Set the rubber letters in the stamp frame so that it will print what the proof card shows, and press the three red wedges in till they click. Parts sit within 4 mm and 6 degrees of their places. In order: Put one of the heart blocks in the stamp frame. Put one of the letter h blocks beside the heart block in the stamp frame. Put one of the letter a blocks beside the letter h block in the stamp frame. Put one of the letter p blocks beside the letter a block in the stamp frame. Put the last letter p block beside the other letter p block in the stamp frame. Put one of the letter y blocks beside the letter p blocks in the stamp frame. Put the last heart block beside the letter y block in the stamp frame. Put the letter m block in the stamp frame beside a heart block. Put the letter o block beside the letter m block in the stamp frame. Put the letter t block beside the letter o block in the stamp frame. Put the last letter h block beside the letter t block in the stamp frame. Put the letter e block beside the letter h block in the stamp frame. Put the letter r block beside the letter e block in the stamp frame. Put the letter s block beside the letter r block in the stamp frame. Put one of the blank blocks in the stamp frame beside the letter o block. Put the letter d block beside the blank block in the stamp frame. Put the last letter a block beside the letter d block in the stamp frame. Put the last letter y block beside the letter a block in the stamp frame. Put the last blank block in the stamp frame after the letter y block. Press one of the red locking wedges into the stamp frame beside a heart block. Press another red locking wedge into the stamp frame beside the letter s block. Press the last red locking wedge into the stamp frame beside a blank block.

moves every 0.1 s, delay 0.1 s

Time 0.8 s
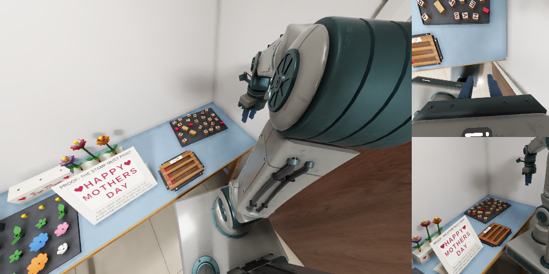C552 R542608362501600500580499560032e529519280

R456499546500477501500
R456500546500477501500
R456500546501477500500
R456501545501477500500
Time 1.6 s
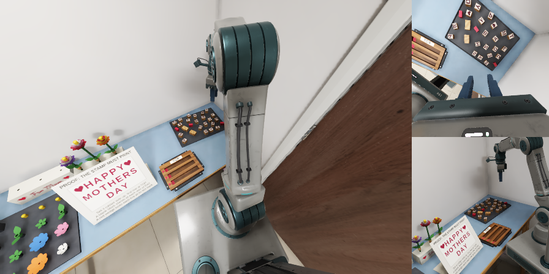C552 R507607399500600499527501596032e514529314

R457501545501477500500
R458500544501478500500
R464501538500481501500
R473500529500485501500
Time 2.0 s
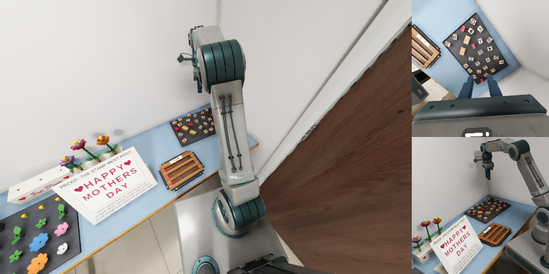C552 R490607416501600499497501600032e507541330

R483500518501491501500
R491500509501495500500
R496500503
hold
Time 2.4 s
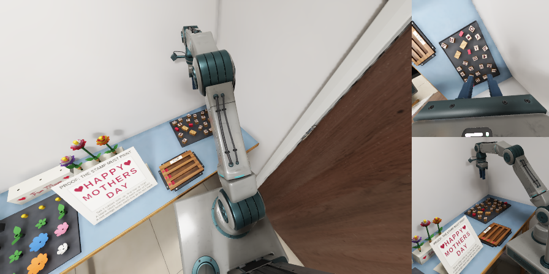C552 R485607421500600500488500599032e505546336

hold
hold
R500501500
R500506500e497506499
R500513500e497514499
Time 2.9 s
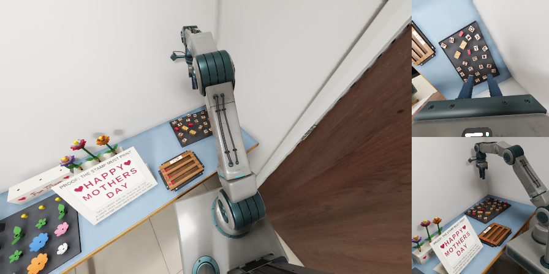C552 R485608421500600500488500599032e505546336

R500520500e499521499
R501525500e500523500
R501528500e500523500
R500526500e500522500
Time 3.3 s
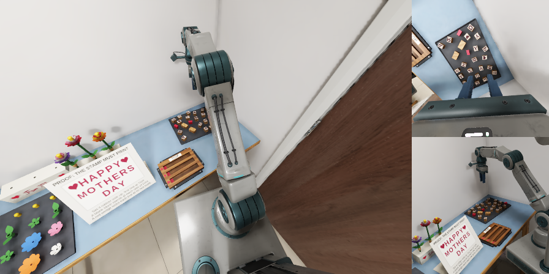C552 R485609421500600500488500599032e504546335

R500523500e500522500
R500521500e500522500
R500522500e500522500
R500521500e500521500
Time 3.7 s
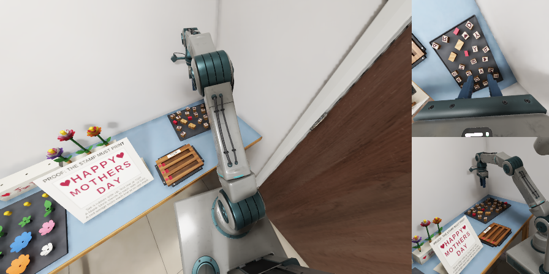C552 R485609421500600500488500599032e504546335

R501521500e500521500
R500520500e500521500
R500521500e500521500
R500520500e500521500
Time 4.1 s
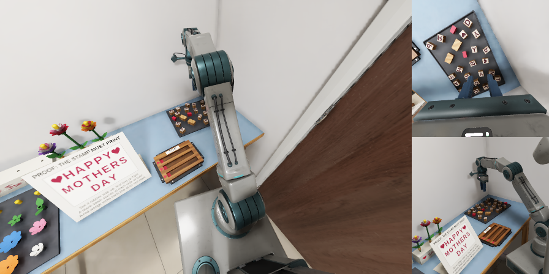C552 R485609421500600500488500599032e504546336

R500520500e500521500
R500520500e500521500
R500521500e500521500
R500518500e501521499
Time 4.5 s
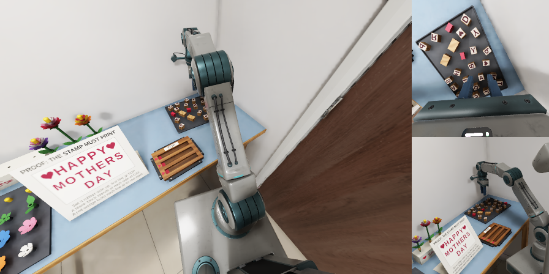C552 R485609421500600500488500599032e504546336

R500512500e501519499
R500505500e500511499
hold
hold
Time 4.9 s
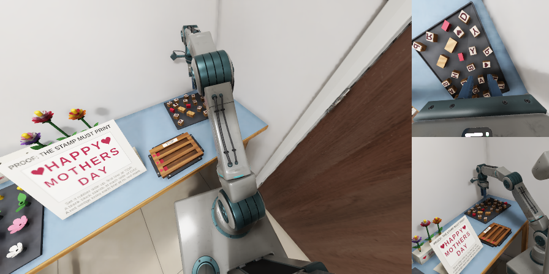C552 R485607421500600500488500599032e504546335

hold
hold
hold
R499506503
R497513507500499500500
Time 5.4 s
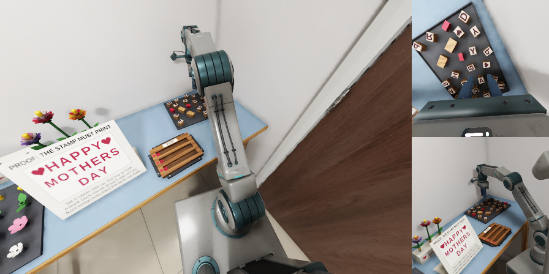C552 R485608422500600500488500599032e504546336

R495523511
R494529512500499501500
R496529509
R498524505
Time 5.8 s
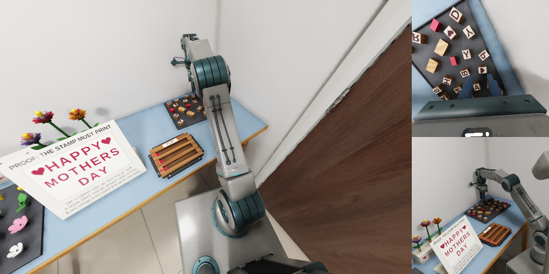C552 R483618426500600500487500599032e503551340

R500514502
R500507501
hold
hold
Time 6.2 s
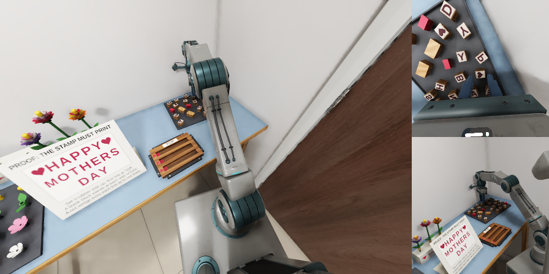C552 R483622426499600500487500599032e503552341

hold
R500506500500499500500
R499512500
R499515500
R499513500
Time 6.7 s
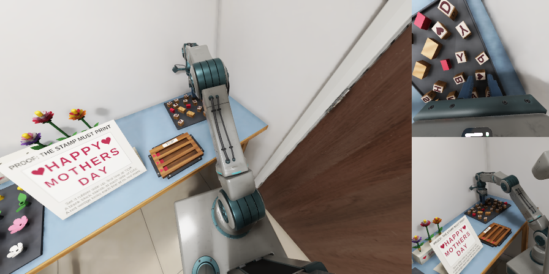C552 R482626426500600500486500599032e502553342

R500509500
R500506501
R500503500
R500501500
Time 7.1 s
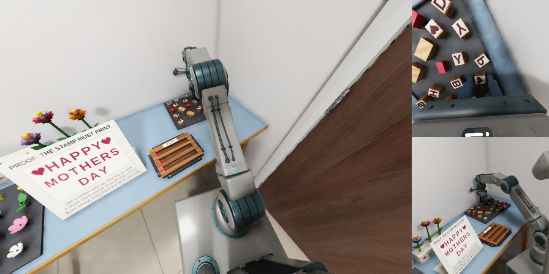C552 R482629426499600500486500599032e502554342

hold
R500499500500500500468
hold
hold
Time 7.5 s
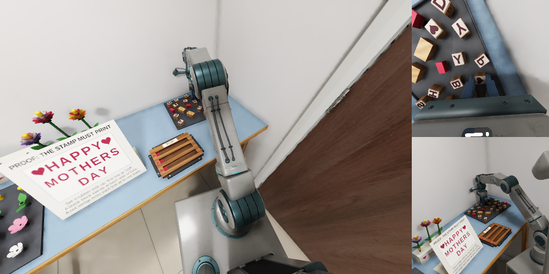C552 R482629426500600500486500599023e502554342

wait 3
R500494500
R500487500
R501479500
R501476499
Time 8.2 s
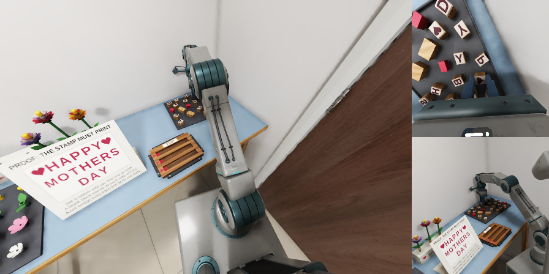C552 R482624426499600500486500599023e503553342

R500475494500505500500
R498478487500512499500
R497486477500522499500
R497495468500531500500
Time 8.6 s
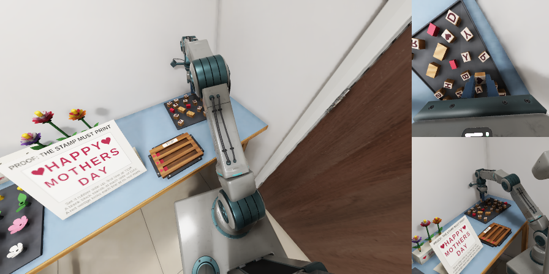C552 R482616422500600500502500600023e502547336

R497500459499538500500
R497500454499542500500
R496499452499545499500e493474459
R496499452499545499500e495477459
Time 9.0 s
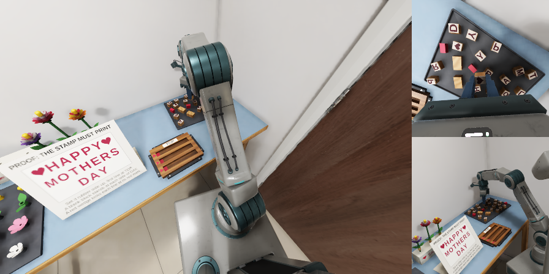C552 R481616404500600500556500583023e501536321

R496499453499545500500e499479460
R497500453499545500500
R496499452499546500500
R496500452499545499500
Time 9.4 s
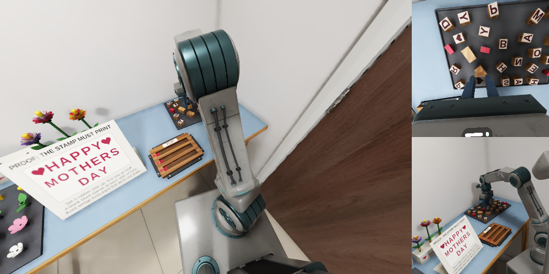C552 R479616385500600500594500534023e502528305

R497500453499545499500
R497500453500545500500
R496499452500546500500
R496499452499545500500
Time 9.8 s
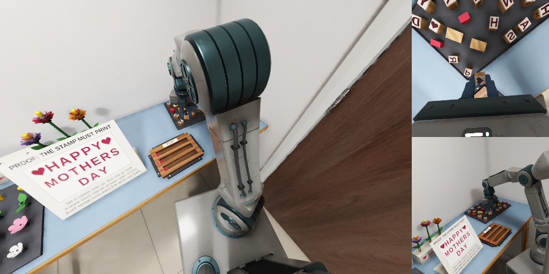C552 R477616366500600501596500472023e509522291

R496500454499544500500
R496500457499542500500
R497499464499535499500
R498500474499526500500
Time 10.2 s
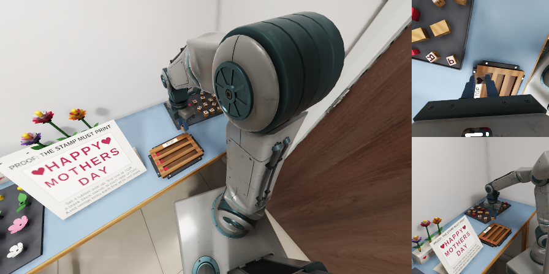C552 R476616348500600500566500425023e519519282

R499502485500515500500
R500504493500507500500
R499507498
R500510499
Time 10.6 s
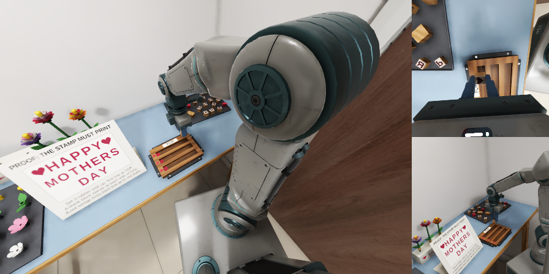C552 R476617344500600500555500416023e521519280

R500509500
R500506501
hold
hold
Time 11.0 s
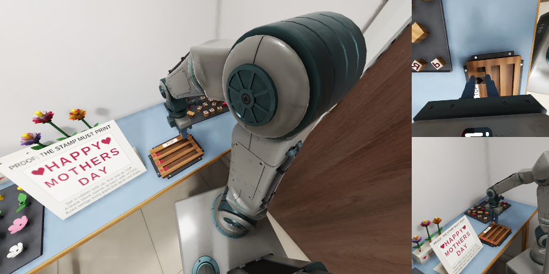C552 R476620344500600500555500416023e520519281

hold
R502506499500499500500
R503511499500498500500
R503513500
R502511500
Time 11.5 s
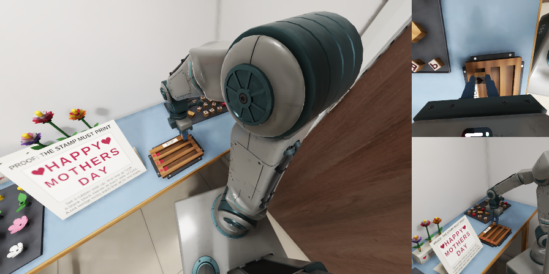C552 R476623344500600500556500417023e519519282

R501510500
R501510500
R501508501
R501506501
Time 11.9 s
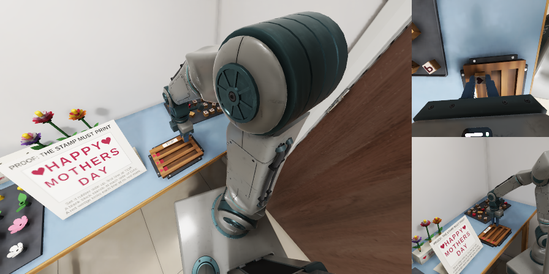C552 R477627344500600500556500417023e517520283

R501503501
hold
hold
R500501500500500500510
R500501500500500500509
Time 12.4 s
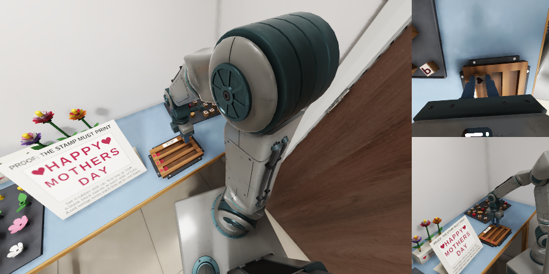C552 R477628344500600500556500417023e516520283

hold
hold
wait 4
R500494500
R500487501500499500500
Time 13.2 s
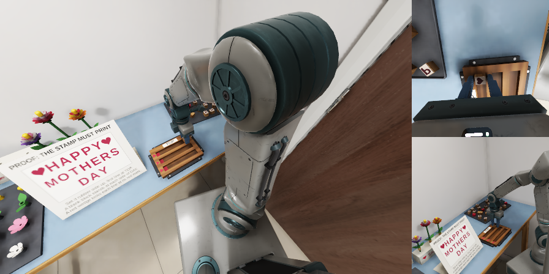C552 R477628344500600500556500417032e517520283

R502479505500494500500
R503476511500487500500
R506481520500476500500
R508489528500467500500
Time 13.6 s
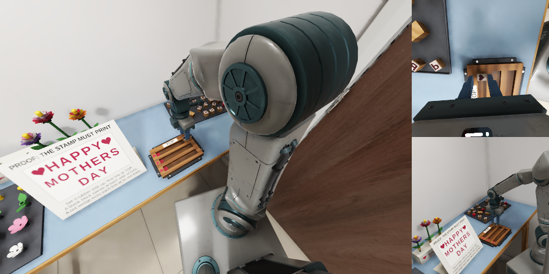C552 R478620347500600500566500425032e519519282

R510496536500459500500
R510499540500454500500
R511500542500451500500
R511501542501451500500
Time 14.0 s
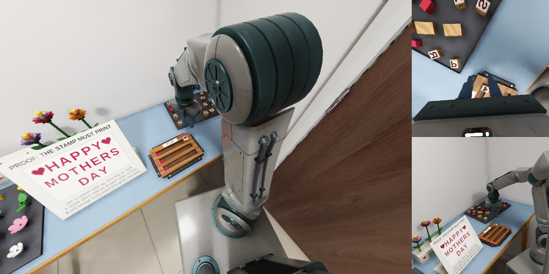C552 R482618362500600500596500474032e511521290

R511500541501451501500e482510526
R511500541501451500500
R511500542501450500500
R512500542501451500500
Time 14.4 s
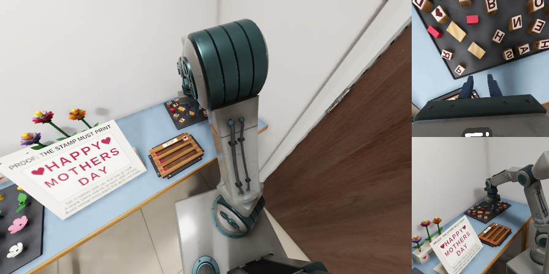C552 R486618379500600500591500540032e505526302

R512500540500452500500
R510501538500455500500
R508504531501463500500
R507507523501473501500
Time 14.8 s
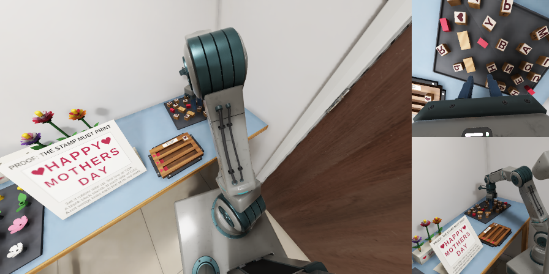C552 R490618394500600499549501587032e505531314

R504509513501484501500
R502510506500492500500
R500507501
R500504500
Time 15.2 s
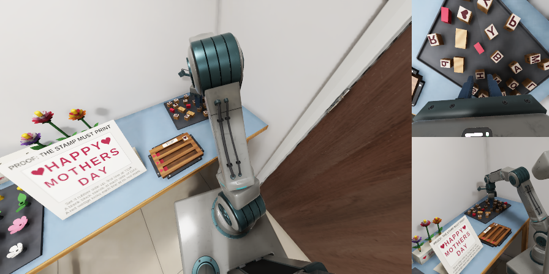C552 R492622399500600500529501596032e505533318

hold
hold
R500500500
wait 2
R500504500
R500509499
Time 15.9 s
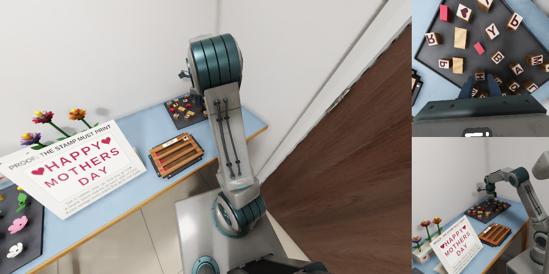C552 R492623399500600500530500596032e504533318

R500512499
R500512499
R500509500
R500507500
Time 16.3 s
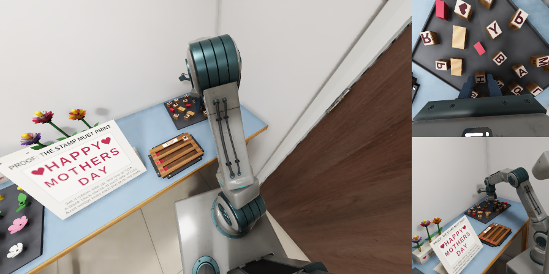C552 R492627399500600500530500596032e504534319

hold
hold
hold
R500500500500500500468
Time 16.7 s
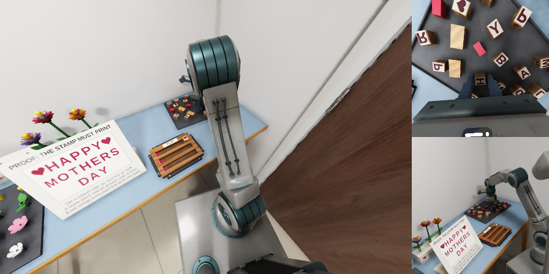C552 R492628399500600500530500596032e504534320

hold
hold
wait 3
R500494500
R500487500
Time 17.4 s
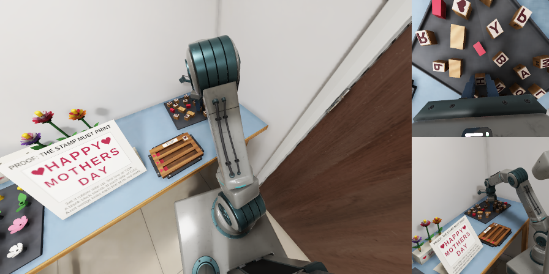C552 R492628399500600500530500596023e504534319

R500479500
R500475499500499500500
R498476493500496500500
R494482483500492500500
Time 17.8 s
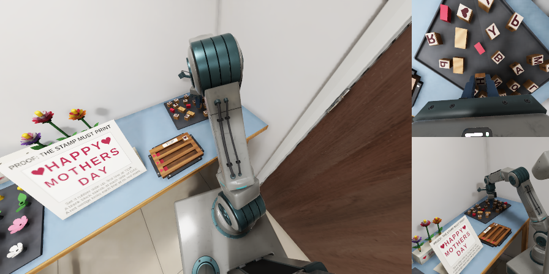C552 R492620399500600500529500596023e506532316

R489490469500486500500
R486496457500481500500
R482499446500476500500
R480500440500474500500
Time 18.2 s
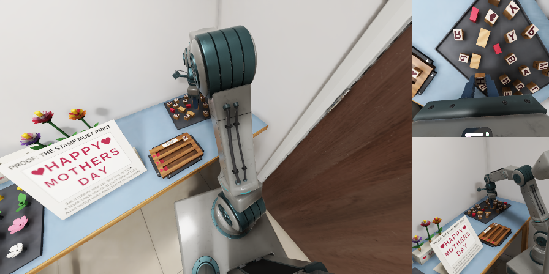C552 R487616385500600500508500600023e510525304

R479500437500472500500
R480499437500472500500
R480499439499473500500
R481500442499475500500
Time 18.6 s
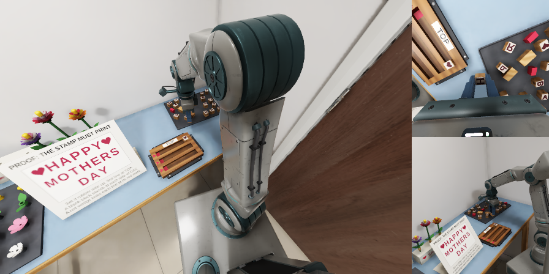C552 R479616360500600501469499595023e517520287

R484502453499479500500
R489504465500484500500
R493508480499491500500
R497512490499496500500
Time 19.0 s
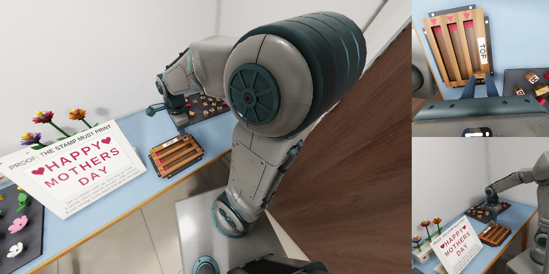C552 R473617343500600501445500583023e521519280

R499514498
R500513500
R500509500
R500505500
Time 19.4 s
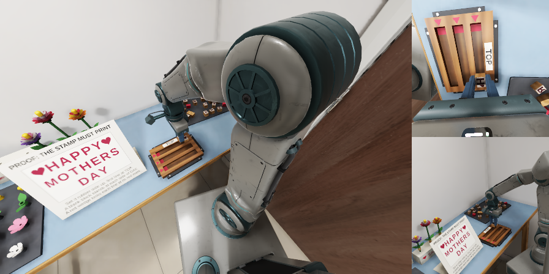C552 R472623341500600500443500582023e519519282

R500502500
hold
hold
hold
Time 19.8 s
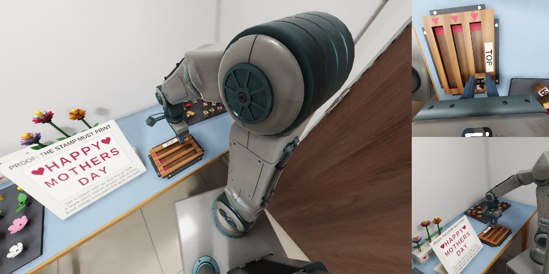C552 R472624341500600500443500582023e519519282

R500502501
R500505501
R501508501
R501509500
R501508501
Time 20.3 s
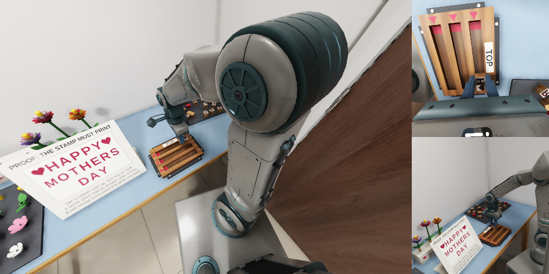C552 R473626342500600500443500582023e518520284

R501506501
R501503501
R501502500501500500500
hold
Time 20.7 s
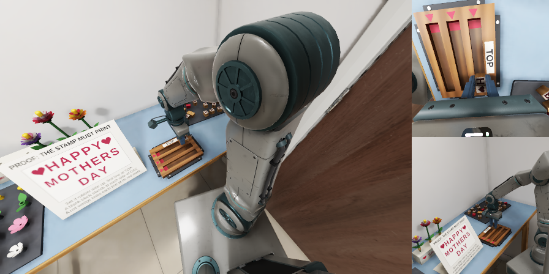C552 R473627342500600500443500582023e518520284

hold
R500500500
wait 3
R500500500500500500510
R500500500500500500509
